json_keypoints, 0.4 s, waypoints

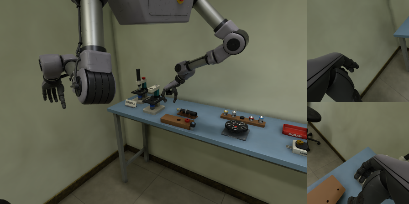R 166 -282 129, 0 0 -100, 91 42 0, 41, tips 15 19 124, 23 75 125, 5 75 125, -11 40 66, -27 38 60. L 334 301 257, 1 -1 -100, -99 14 -1, 96, tips 15 12 123, 26 -105 124, 5 -106 125, -16 -106 122, -40 -102 103. Base. Camera -545 545 561, 67 -64 -37, -70 -71 -4
{"right": {"points": [165.3, -281.1, 249.3, 137.8, -294.3, 129.3, 193.3, -268.8, 129.3], "thumb": [14.9, 18.8, 124.4], "index": [23.0, 74.9, 125.1], "middle": [5.0, 75.0, 125.2], "ring": [-11.3, 40.1, 66.0], "little": [-27.1, 37.8, 59.7]}, "left": {"points": [332.9, 302.1, 376.5, 276.2, 308.6, 256.1, 391.1, 292.8, 257.0], "thumb": [15.0, 12.0, 123.1], "index": [25.9, -105.4, 124.4], "middle": [5.0, -106.2, 125.3], "ring": [-16.1, -106.3, 121.7], "little": [-39.7, -102.0, 103.2]}, "base": [0.0, 0.0, 0.000]}

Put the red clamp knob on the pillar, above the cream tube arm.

{"right": {"points": [161.8, -281.4, 248.4, 134.3, -294.6, 128.4, 189.5, -269.2, 128.4], "thumb": [15.0, 19.2, 124.5], "index": [22.8, 75.0, 125.1], "middle": [5.0, 73.8, 124.1], "ring": [-11.3, 40.6, 65.7], "little": [-27.4, 37.7, 59.1]}, "left": {"points": [329.0, 301.8, 375.1, 272.4, 308.3, 254.6, 387.4, 292.8, 255.6]}, "base": [-95.4, 7.0, 0.004]}
